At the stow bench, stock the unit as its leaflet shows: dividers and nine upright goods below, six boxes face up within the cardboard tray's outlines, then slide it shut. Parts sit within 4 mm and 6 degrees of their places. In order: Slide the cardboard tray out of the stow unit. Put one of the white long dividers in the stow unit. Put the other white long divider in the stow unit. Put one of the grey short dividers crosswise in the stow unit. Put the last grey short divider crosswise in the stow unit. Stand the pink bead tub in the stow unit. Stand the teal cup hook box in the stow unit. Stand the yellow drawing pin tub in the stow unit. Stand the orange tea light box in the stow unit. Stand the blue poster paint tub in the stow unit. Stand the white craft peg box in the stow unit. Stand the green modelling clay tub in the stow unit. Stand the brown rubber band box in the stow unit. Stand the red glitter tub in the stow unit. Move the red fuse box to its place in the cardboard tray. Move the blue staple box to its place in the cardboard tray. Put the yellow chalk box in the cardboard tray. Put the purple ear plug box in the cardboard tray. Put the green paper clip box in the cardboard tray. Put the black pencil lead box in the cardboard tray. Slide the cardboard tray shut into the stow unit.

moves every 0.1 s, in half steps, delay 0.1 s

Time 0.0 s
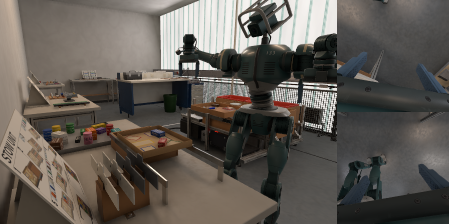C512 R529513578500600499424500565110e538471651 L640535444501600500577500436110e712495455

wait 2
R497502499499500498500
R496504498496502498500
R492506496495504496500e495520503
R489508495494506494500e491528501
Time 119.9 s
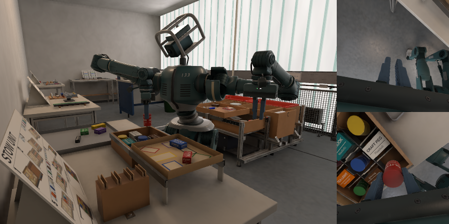C512 R470561507500600500494500600040e405493542 L583548443500600500417500556012e634525488

R501558497
R502562499
R501564502
R501558502
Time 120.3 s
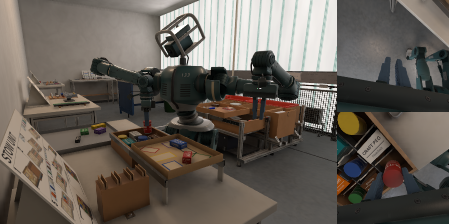C512 R470572506500600500494500600040e405499538 L583548443500600500417500556012e634525488

R501546502e502518489
R500532500
R500518500
R500508500502500499510
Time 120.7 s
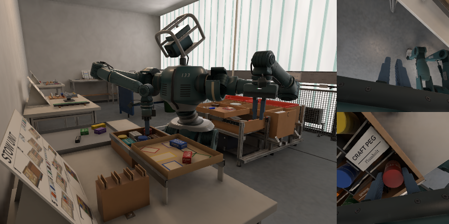C512 R470582507499600500494500600040e405503535 L583548443500600500417500556012e634525487

R499502498500500500506
hold
hold
hold
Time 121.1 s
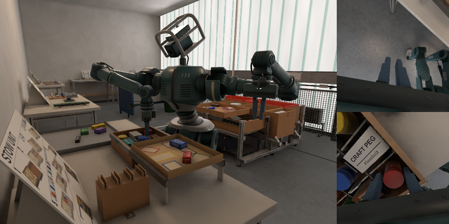C512 R470583506499600500494500600046e405504535 L583548443500600500417500556012e634525487

R500500500
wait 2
R500472500 L472504502500496500503
R497442502 L441508502500492500506
R481412503 L405514502500490500500
R458404506 L383518502500486500505
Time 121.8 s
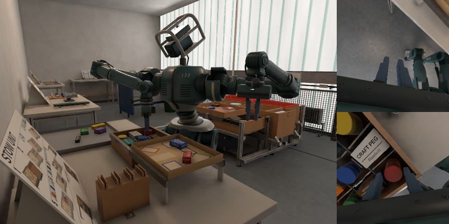C512 R469575507500600500494500600046e405501537 L576549443500600500415500553018e633522485

R421422512 L370518504500484500500
R389452522e449502617 L367518503499484503504e424420431
R371468524e451516627 L365518504499484503500
R371472524e464524621 L367518503499482503505
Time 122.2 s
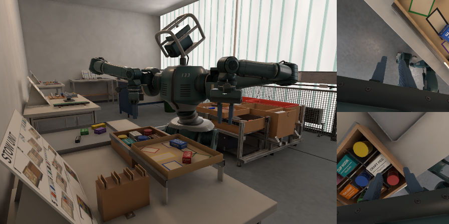C512 R452560510500600500494500600046e397497555 L549554443501600500410501544027e621507471

R370474523e476530611 L367520503501482502500
R370472523e485530599 L366518502501484502504
R369472524e493526587 L364518503499484503500
R369472524 L365518504498484501505
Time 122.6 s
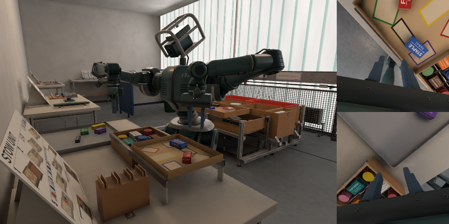C512 R425554515501600500494500600046e391503579 L522558444501600501406501533036e598495459

R371474524 L368518505499484503500
R378474523 L374518503499484503500
R401480518 L399514501499486503500
R429486512 L428508501498490501500
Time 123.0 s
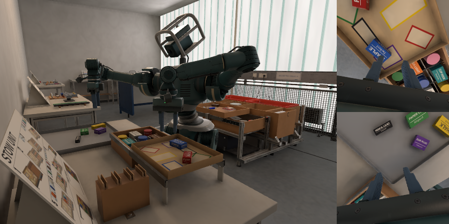C512 R400548520501600500494500600046e391508592 L496562445501600500402501522041e572492453

R463492506 L463502499
L487500499
L499500498501500502500
hold
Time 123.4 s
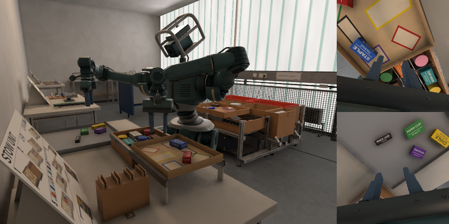C512 R393547521500600500494500600046e391509594 L489562445500600500402500519041e562493452

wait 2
L500500500
B501502500
B503506500
B506513500
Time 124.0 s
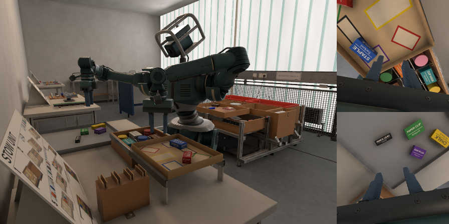C512 R393547521500600500494500600046e391509594 L489562445500600500402500519041e562493452

B509519500
B512525500
B514530500
B516534500
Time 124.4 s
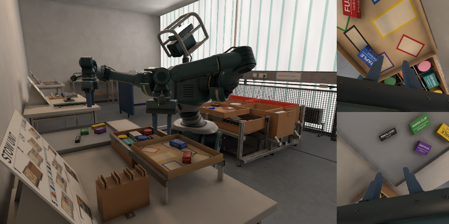C512 R398547515500600500494500600046e395509588 L493562438500600500402500519041e567493446

B516536500
B516536500
B516535500
B515532500
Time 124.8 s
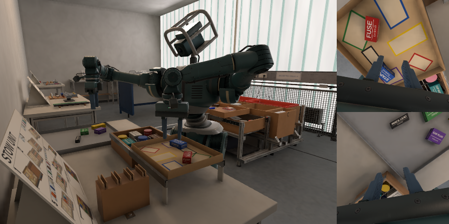C512 R408547501500600500494500600046e405509575 L503562425500600500402500519041e576493433

B514529500
B511524500
B509519500
B506512500
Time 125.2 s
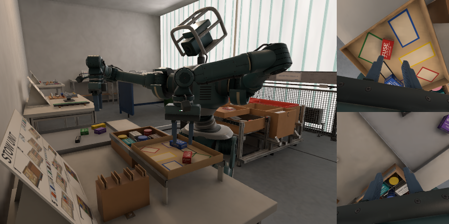C512 R416547490500600500494500600046e413509564 L511562414500600500402500519041e584493422

hold
R498502501
hold
hold
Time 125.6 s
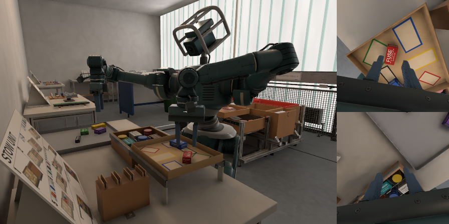C512 R418547488500600500494500600046e415509561 L513562411500600500402500519041e586493419

hold
hold
hold
L506518501500498500500
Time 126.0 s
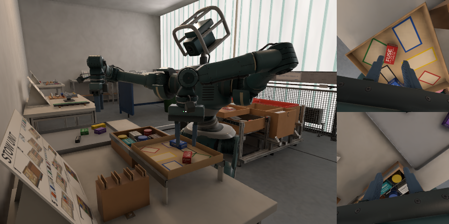C512 R417547488500600500494500600046e415509561 L513562411500600500402500519041e586493419

L510536500
L510548500500498500500
L503548501
L501540502
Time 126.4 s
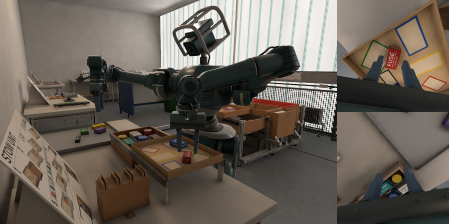C512 R417547488500600500494500600046e415509561 L514570412500600500402500518041e587495418

L500530500500500500481
L500516500
L499508498
hold
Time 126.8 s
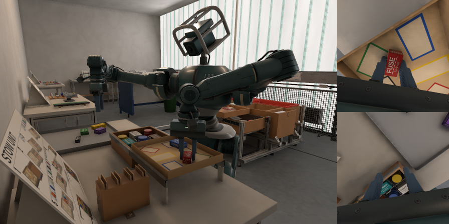C512 R417547488500600500494500600046e415509561 L514575412500600500402500518028e586498417

L500502500
L500502500500500500493
L500502500500500500504
L500498500
L500476500
L497450502500504500500
L483440511500524500500
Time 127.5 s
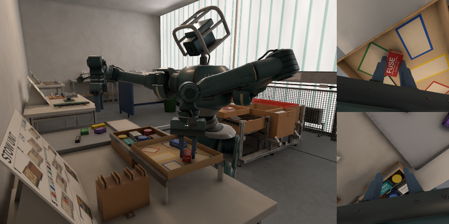C512 R417547488500600500494500600046e415509561 L514572412500600500402500518027e586498417

L470448523500548500500
L456470532500568500500
L450490536500576500500
L447502536500578500500e448506506
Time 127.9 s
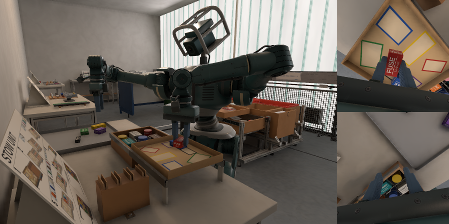C512 R417547488500600500494500600046e415509561 L507563417500600500415500552027e583495419

L447504536500580500500
L447502536498580501500
L447502536499580503500
L447502536501580502500
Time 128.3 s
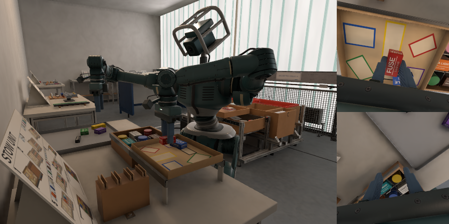C512 R417547488500600500494500600046e415509561 L496564424500600500457500590027e571497420

L447504536500580500500
L448504538500578500500
L451502535498574501500
L462502526498560501500
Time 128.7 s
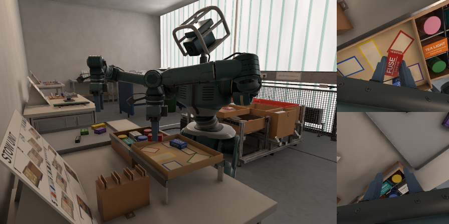C512 R417547488500600500494500600046e415509561 L485564432500600500512500599027e560500423

L474500518501542502500
L487500509501522502500
hold
L500500500500500500500
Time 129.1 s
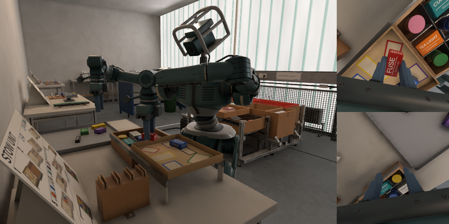C512 R417547488500600500494500600046e415509561 L480564435500600500538500593027e555502425

hold
L500504500
L499524498
L498546497
L498550497
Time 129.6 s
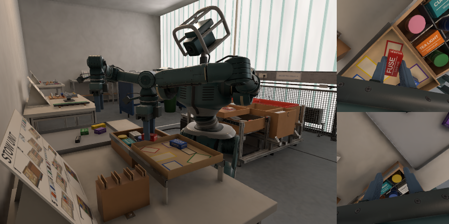C512 R417547488500600500494500600046e415509561 L480566435500600500537500593027e555503425

L499540498e497510499
L500524500e500504500
L501510502500500500510
L500502500500500500505
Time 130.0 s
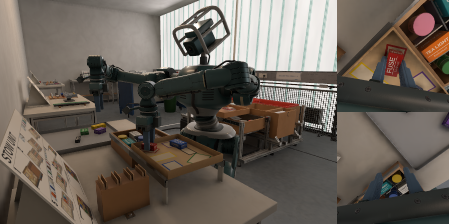C512 R417547488500600500494500600046e415509561 L480575434500600500537500593027e554506424

L500500500
hold
hold
hold
hold
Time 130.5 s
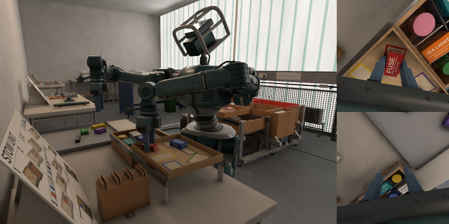C512 R417547488500600500494500600046e415509561 L480575434500600500537500593032e554507424

L500472500
L506444501500502500506
L536430510500516500500
L572442521500530500511
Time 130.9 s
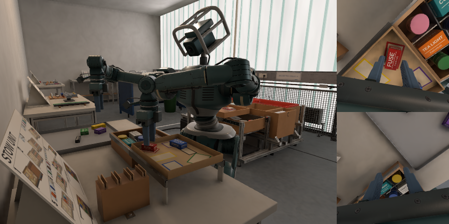C512 R417547488500600500494500600046e415509561 L481568435500600500539500592038e554504424

L601470528500542500500
L613498532499546498504
L597512529499540498500
L569510521500530500500
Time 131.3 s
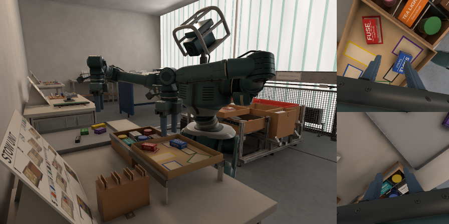C512 R417547488500600500494500600046e415509561 L502563441500600500564501577051e571499419

L537506511502516499500
hold
hold
hold
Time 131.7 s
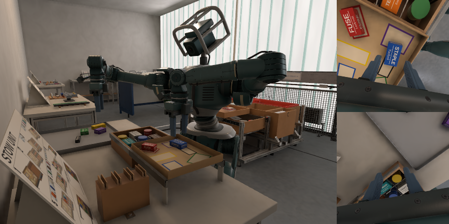C512 R417547488500600500494500600046e415509561 L508564443500600500571500570051e579500417

L500530500
L497556499
L497560499e488522496
L497544499500500500479
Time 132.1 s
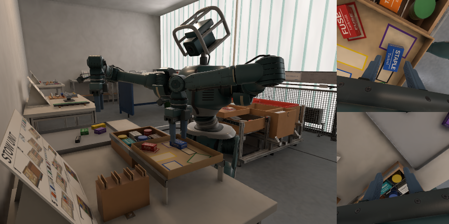C512 R417547488500600500494500600046e415509561 L508571443500600500571500570051e577503417

L498524501
L500512500
hold
hold
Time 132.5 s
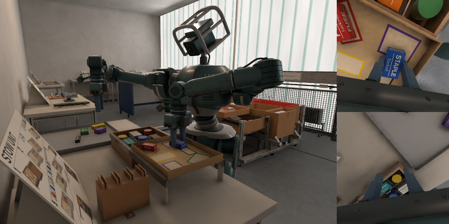C512 R417547488500600500494500600046e415509561 L508575443500600500571500570036e576505417

L500474500
L500448493500502500493
L495438460498506501500
L492450424500510500504
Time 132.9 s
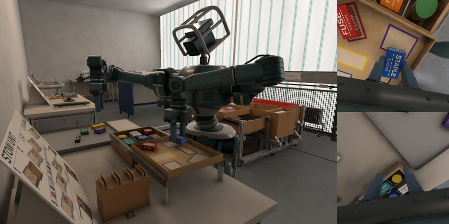C512 R417547488500600500494500600046e415509561 L508569442500600500572500570035e577502417

L489472391500514500500
L488492375500516500500
L489504370500516500500
L490504374498516501500
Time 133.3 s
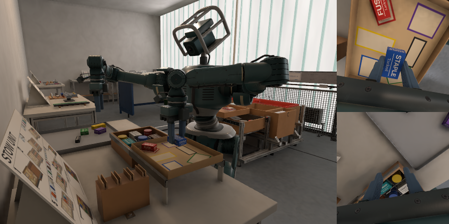C512 R417547488500600500494500600046e415509561 L505564419500600501578499562035e580503416

L490504400498514501500
L492502431498510501500e482504502
L495502465
L498500487
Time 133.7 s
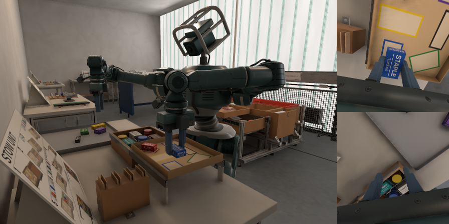C512 R417547488500600500494500600046e415509561 L504565400500600501583500555035e577506416

hold
hold
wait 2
L498524501500502500500
L497546502
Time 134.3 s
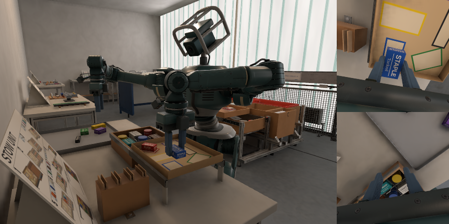C512 R417547488500600500494500600046e415509561 L504565399500600500583500555035e577506416

L497552502500502500500
L498540501
L500524500
L500512500500500500510
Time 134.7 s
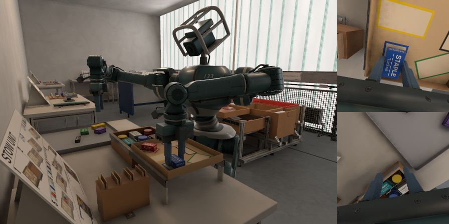C512 R417547488500600500494500600046e415509561 L503574400500600500584500554035e576510415

L500504500500500500505
hold
hold
hold
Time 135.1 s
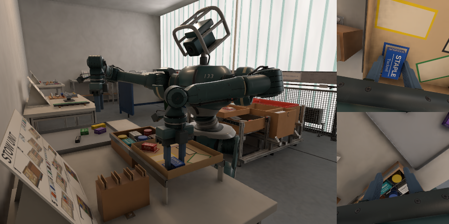C512 R417547488500600500494500600046e415509561 L503576400500600500584500554040e576511415

hold
R492506517500518500500 L500468500
R485512539500538500500 L507436500
R477520562500558500500 L539416500
R471524575501574502500 L578422498
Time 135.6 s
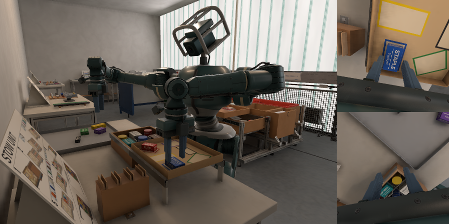C512 R415549493500600500511500599046e415511564 L504567400499600500584500554040e577508416

R468526582501582502500 L614442493
R468528585500584500500 L635464493e628482507
R468528585500584500500 L644478495
R468528585501584502500 L645480496501500497500
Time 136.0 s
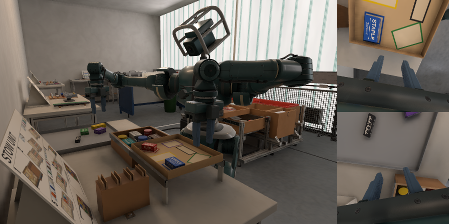C512 R409555510501600500564500576046e420519579 L528556399499600500584501554040e598503416

R468528585501582502500e539542561 L645480493
R467528583501582502500e541544557 L645478493
R467528583500584500500e542532551 L644480495
R468528582500584500503e544510550 L636480495
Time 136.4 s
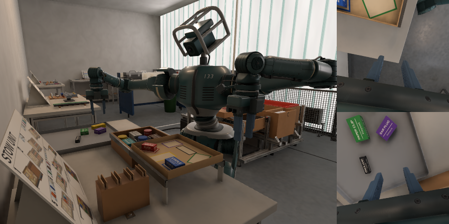C512 R402561527500600499596500527046e428528592 L558552398500600500584500554040e625505423

R468528585501582502500e546484553 L612484494
R466528586501582502500e545476549 L580490497
R463534592501580502500e545490542 L544496497
R460542597501574502500e544502536 L516498499
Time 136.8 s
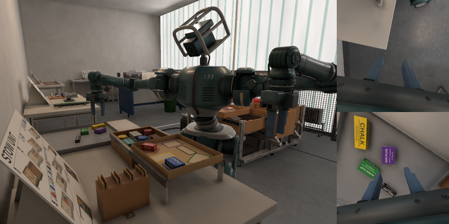C512 R395567545500600500594500467049e437527603 L579549397500600500584500554040e641510433

R459556603500552500500e545506535
R462562598500528500500e537510526
R472554580e526512516
R479540555501502502500e517506510
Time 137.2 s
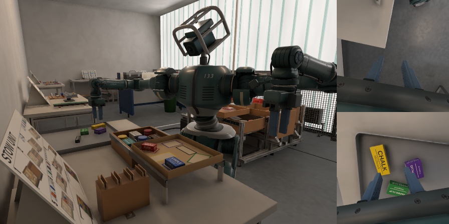C512 R387579565501600500579499438049e446528610 L579549397500600501584500554040e642510434

R489520527
R497506509 L500500500
R500500500
hold
R500504500
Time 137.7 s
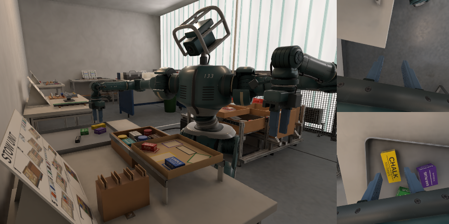C512 R385582571500600500579500438049e448529612 L579549397500600501584499554040e642510434

R499526503500502500500
R498548508
R498552508500502500500
R499542503500500500479e499508498
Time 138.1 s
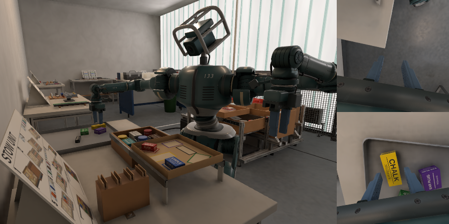C512 R385588571500600500578500437049e448529612 L579549397500600501584499554040e642510434

R500524500
R499510498
hold
hold
